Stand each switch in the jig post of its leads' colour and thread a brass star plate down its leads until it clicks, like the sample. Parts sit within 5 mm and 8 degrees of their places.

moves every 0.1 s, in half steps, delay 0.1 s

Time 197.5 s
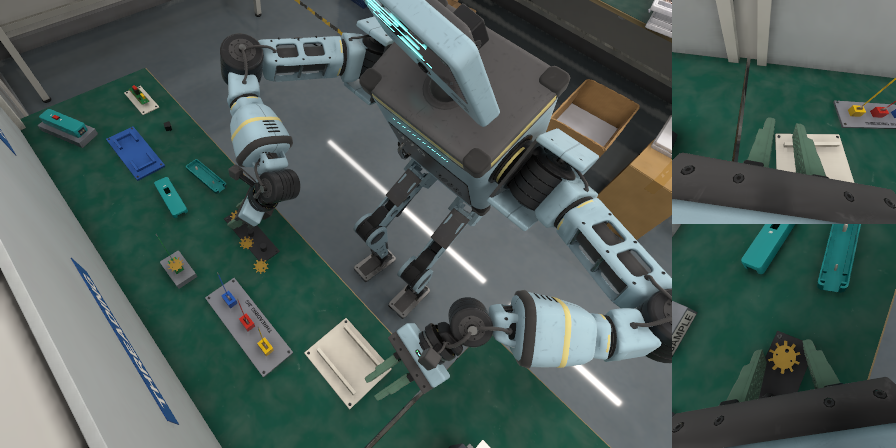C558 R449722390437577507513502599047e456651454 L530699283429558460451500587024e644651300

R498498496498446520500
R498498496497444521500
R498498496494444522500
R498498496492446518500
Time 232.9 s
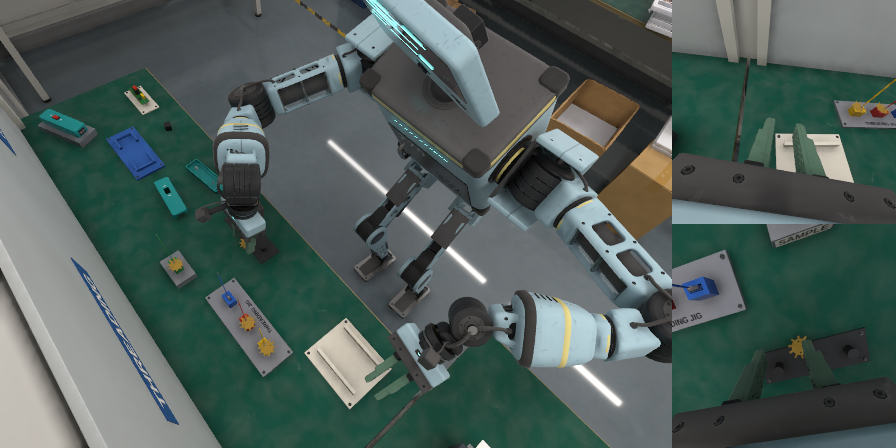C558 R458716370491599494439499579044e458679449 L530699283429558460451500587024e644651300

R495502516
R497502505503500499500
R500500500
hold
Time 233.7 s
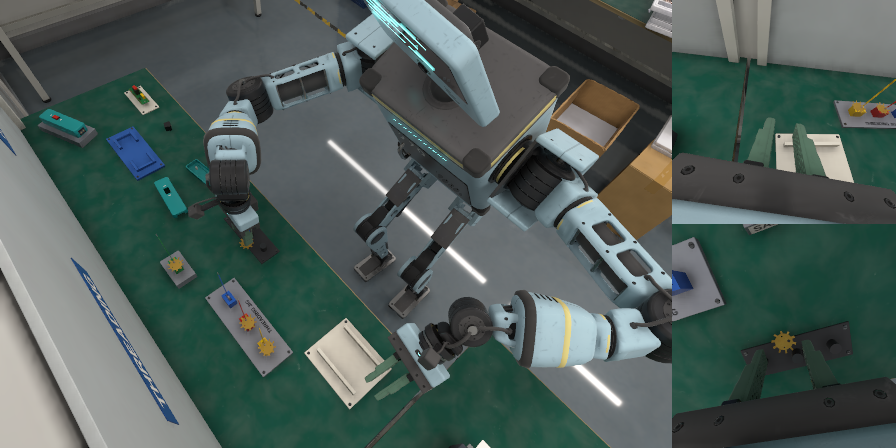C558 R457717373495600497439499579044e458679450 L530699283429558460451500587024e644651300

R501536498
R500536500498500503500
R500528500
R500518500
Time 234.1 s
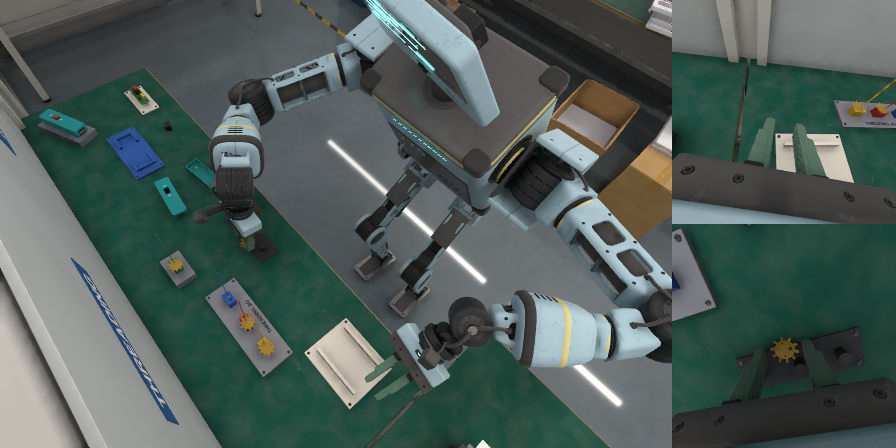C558 R457724372493600495439499579044e458683452 L530699283429558460451500587024e644651300

R500510500
hold
R500502500
R500502500500500500460
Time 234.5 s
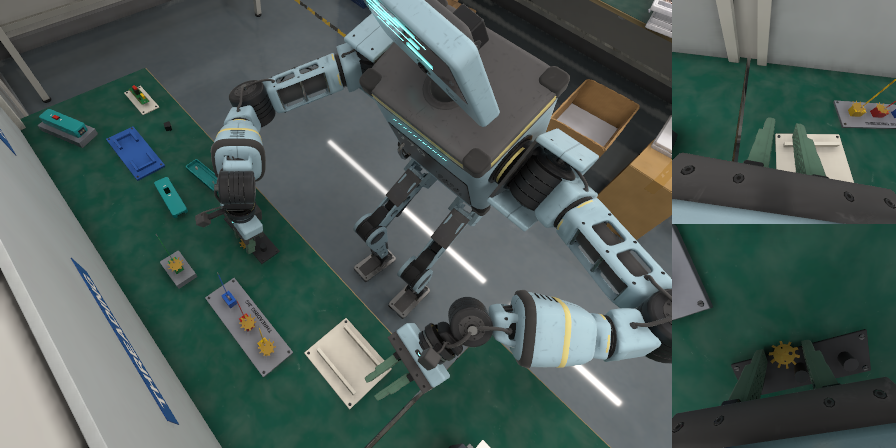C558 R457726372492600495439499579044e459683452 L530699283429558460451500587024e644651300

R500502500500500500460
R501502498498500499460
hold
R500502500
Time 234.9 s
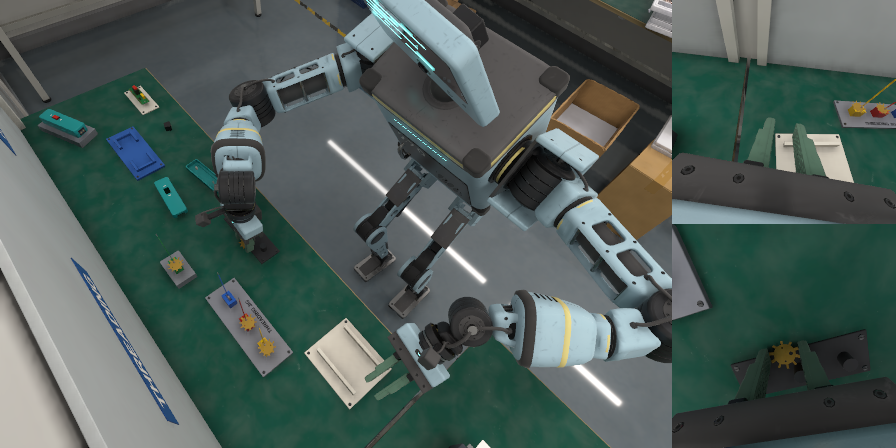C558 R457726372493600495439500579035e459683452 L530699283429558460451500587024e644651300

hold
hold
hold
hold
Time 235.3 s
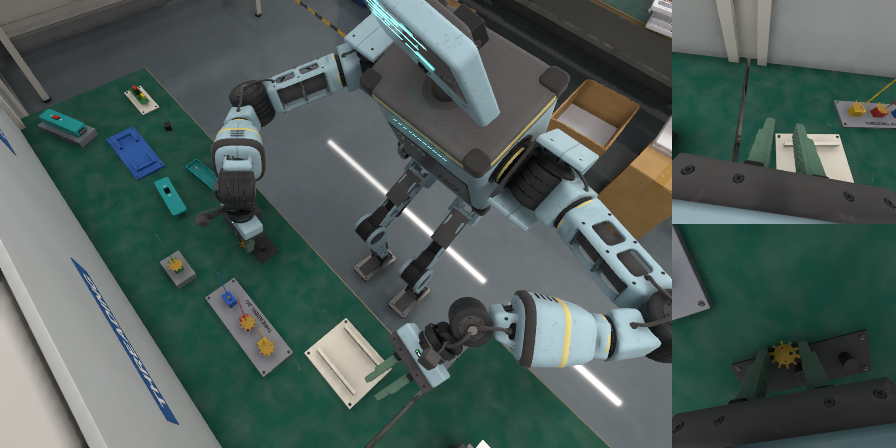C558 R457726372493600494439500579035e459683452 L530699283429558460451500587024e644651300

hold
hold
hold
hold
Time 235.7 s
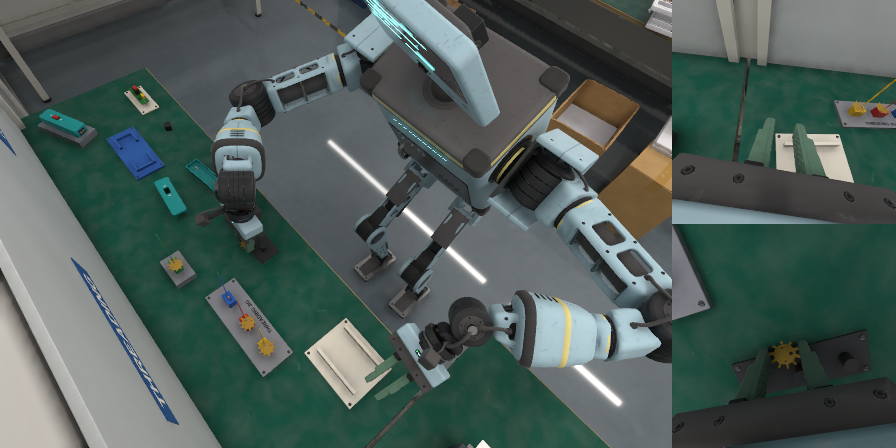C558 R457726372493600494439500579035e458683452 L530699283429558460451500587024e644651300

hold
hold
hold
hold
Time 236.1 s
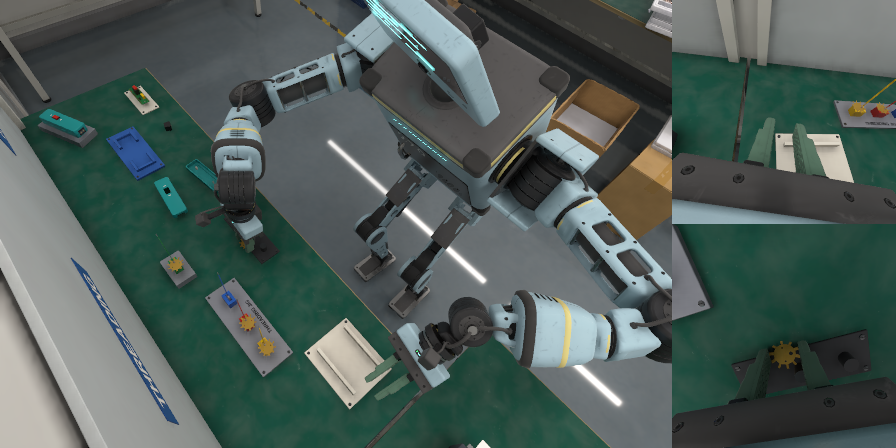C558 R457726372493600494439500579035e458683452 L530699283429558460451500587024e644651300

hold
hold
hold
R500490500
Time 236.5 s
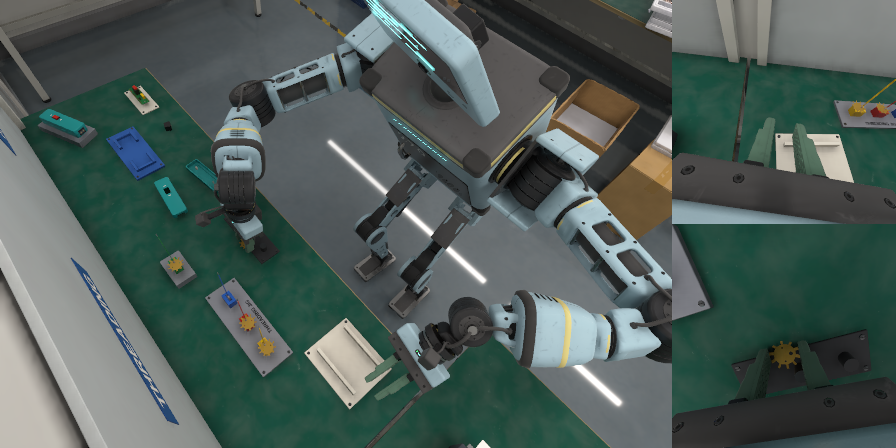C558 R457726372493600494439500579035e458683452 L530699283429558460451500587024e644651300

R499478502
R500468507
R504468514501500498500
R509480528
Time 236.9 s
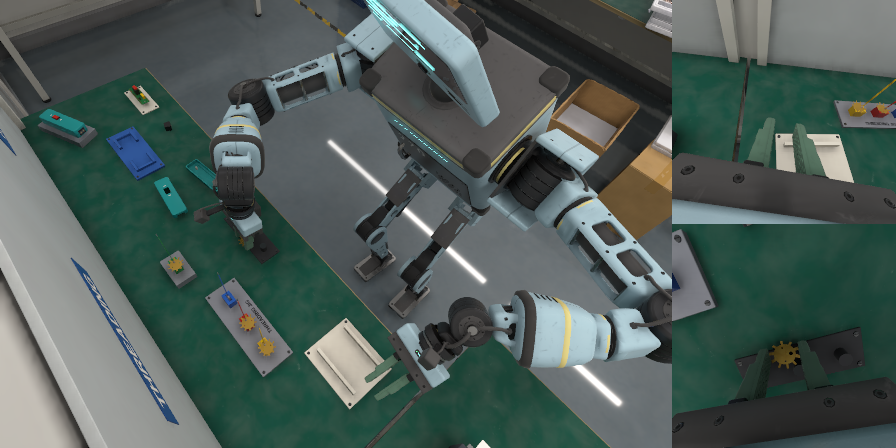C558 R457721373493600494439500579035e458681453 L530699283429558460451500587024e644651299

R511496534502500497500
R507510525
R501512510
R501510503
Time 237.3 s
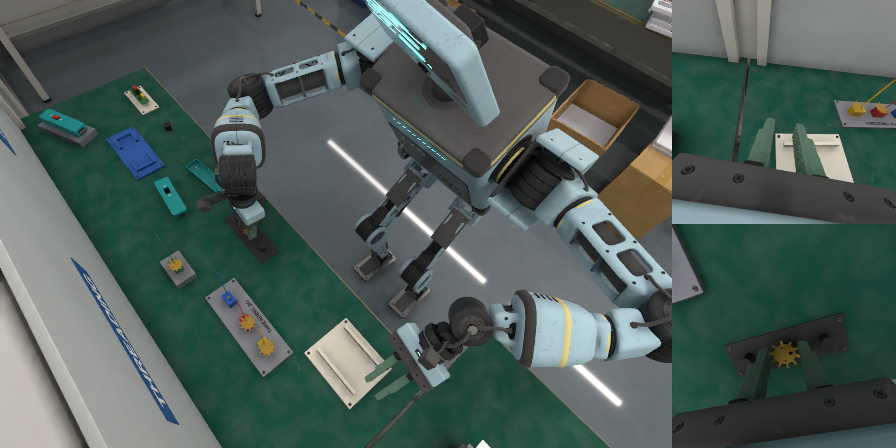C558 R459721379495600495439501579035e457682457 L530699283429558460451500587024e644651300

R500508500
hold
hold
hold
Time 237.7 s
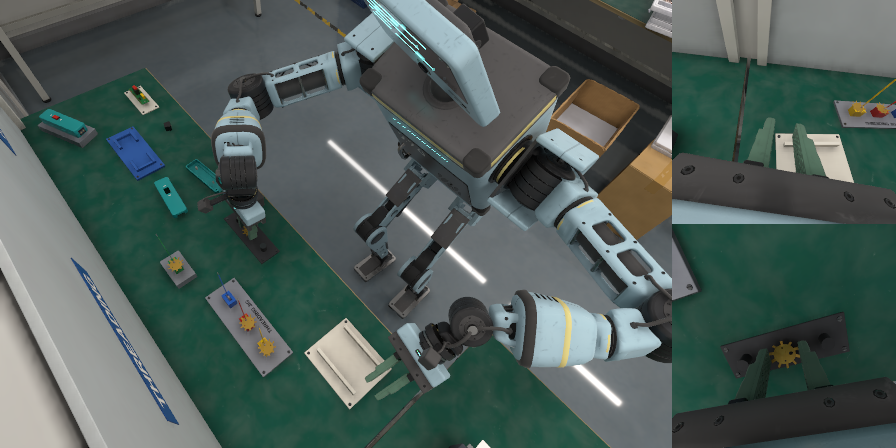C558 R459722379495600495439500579035e457682457 L530699283429558460451500587024e644651300

R500500500
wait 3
R500500500500500500512
hold
hold
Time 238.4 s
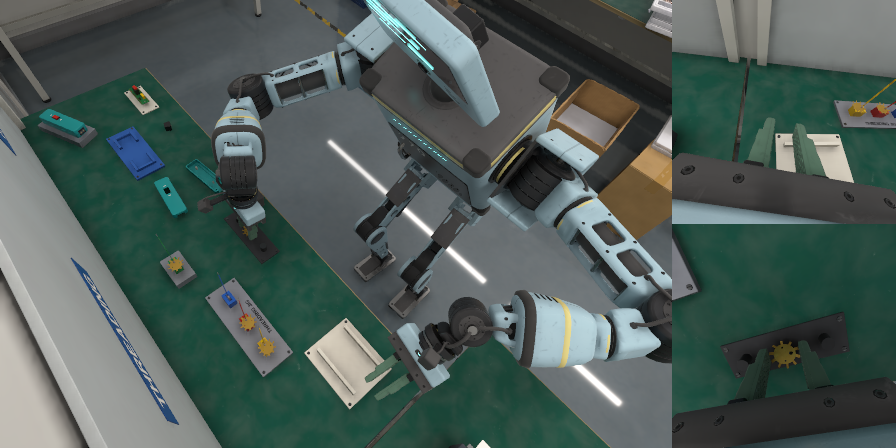C558 R459722379495600495439500579047e457682458 L530699283429558460451500587024e644651300

hold
R500502500498500503500
R500504500492500509500
R498506499485500519500
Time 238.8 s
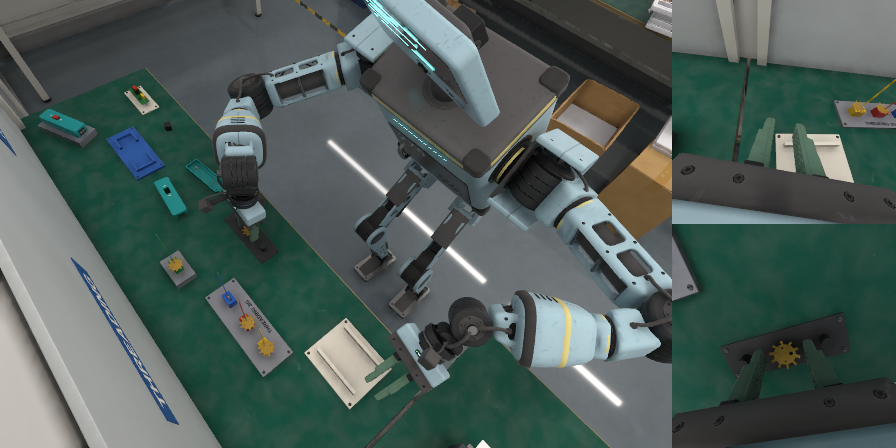C558 R459722379491599493439501579047e457683459 L530699283429558460451500587024e644651300

R497504501476500534500
R496502500468502544500
R496500500465502549500
R497500498464500551500
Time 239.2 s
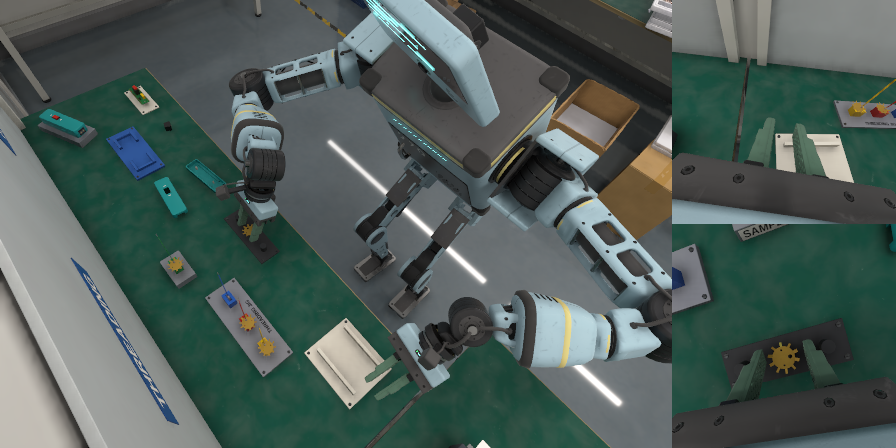C558 R458722379462588471439500579047e457686468 L530699283429558460451500587024e644651300

R497498498463500548500
R497498498469500542500
R497498498478500531500
R497498498485500519500
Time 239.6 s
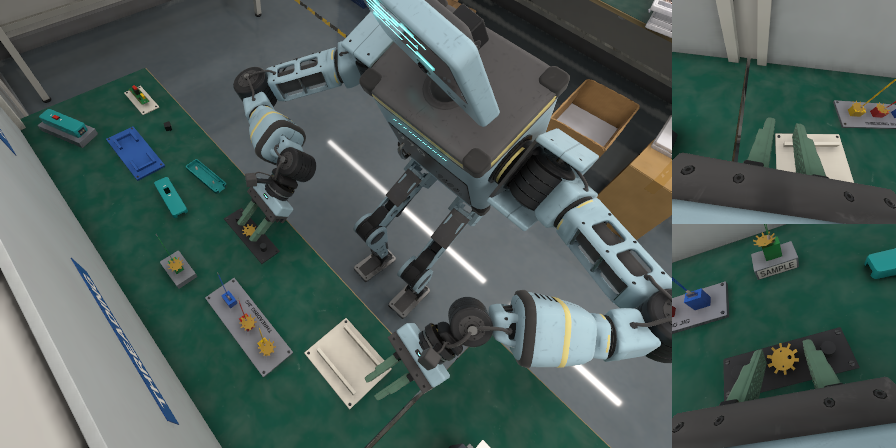C558 R458722378439564453438500579047e458691474 L530699283429558460451500587024e644651300

R498498499
hold
hold
hold
R503496499501500503500
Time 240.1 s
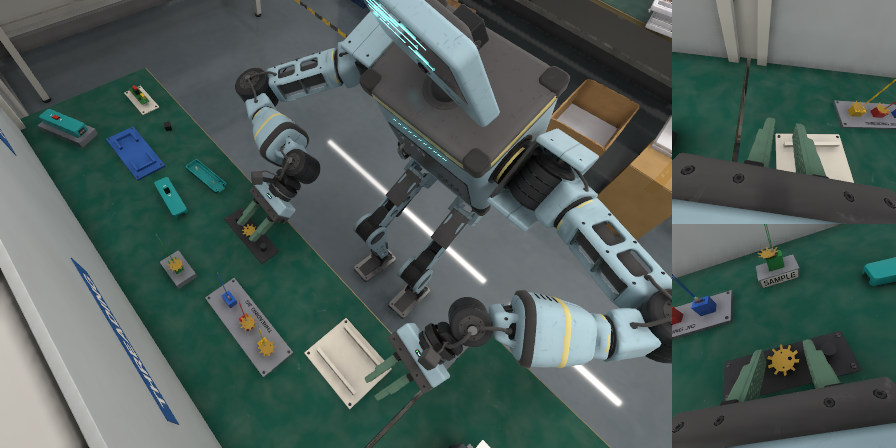C558 R458722378437560450438501579047e458692475 L530699283429558460451500587024e644651300

R503494499
R503494499
R501498498
hold
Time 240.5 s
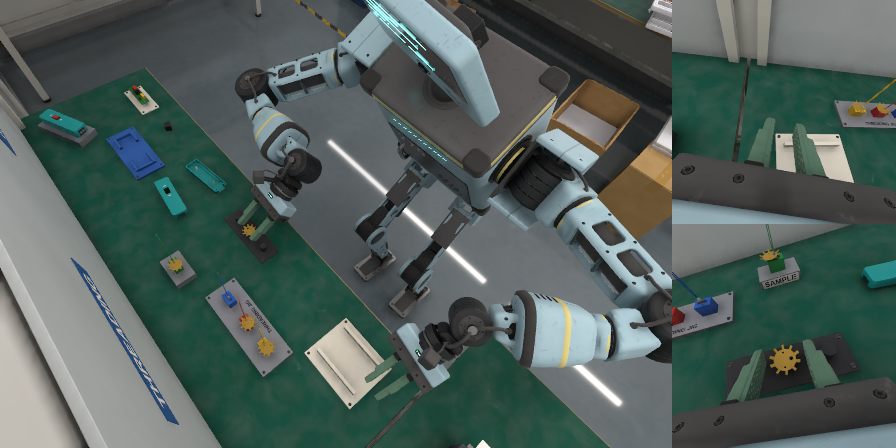C558 R459721378437560451438500579047e458692474 L530699283429558460451500587024e644651300

hold
R500500500500500500460
R500500500500500500460
R500500500500500500460
R500500500500500500490
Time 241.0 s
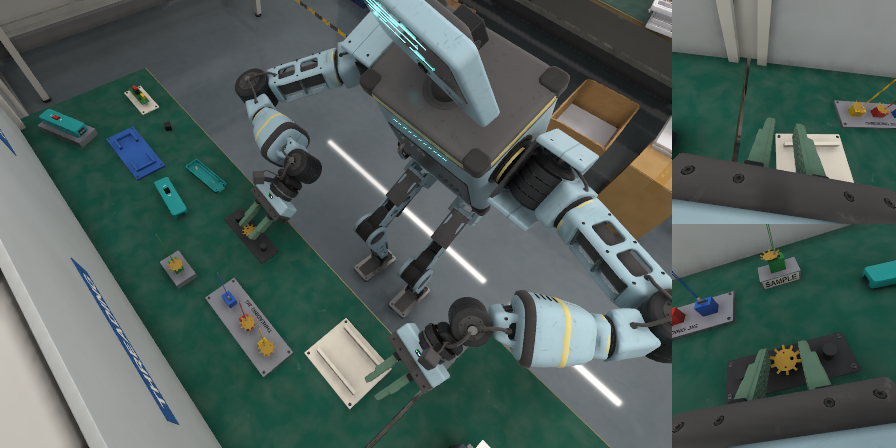C558 R459721378437560451438500579035e458692474 L530699283429558460451500587024e644651300

R500500500500500500490
R500500500500500500490
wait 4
R499488497
R501476494
R503462483
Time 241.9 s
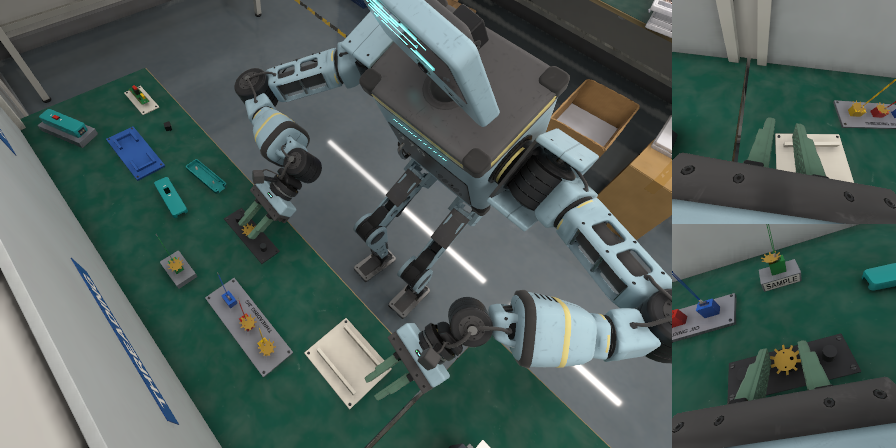C558 R459718377437560451438500579035e458691473 L530699283429558460451500587024e644651300

R504452470
R505442452500498500500
R508438438500496500500
R508436431
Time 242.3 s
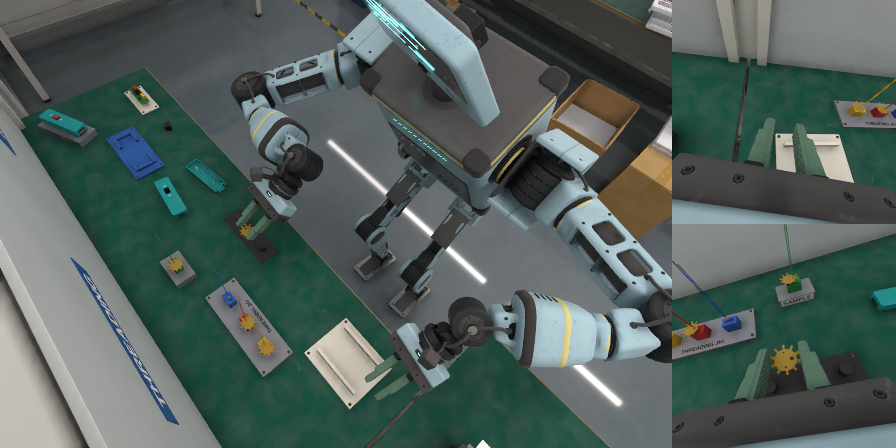C558 R460706367437560450437499578035e457686462 L530699283429558460451500587024e644651300

R508436426500496500500
R508438426
R507440428499496502500
R504444429
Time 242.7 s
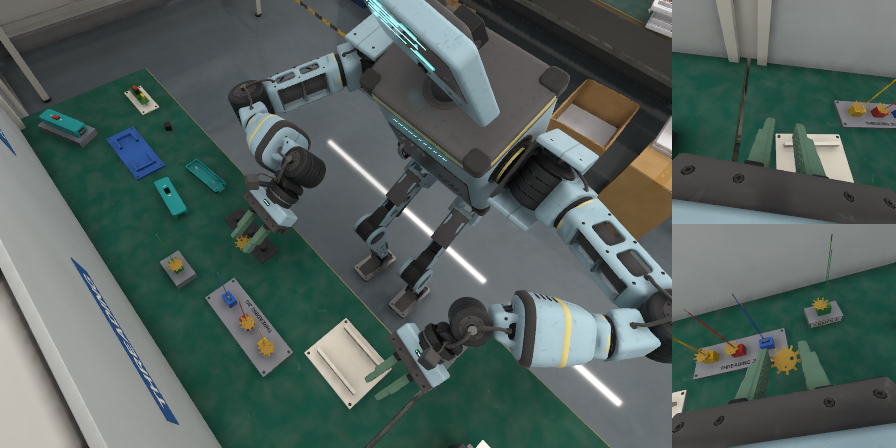C558 R462692351438559449436499576035e460679445 L530699283429558460451500587024e644651300

R499450433500498500500
R493460443500498500500
R488474456
R486486471
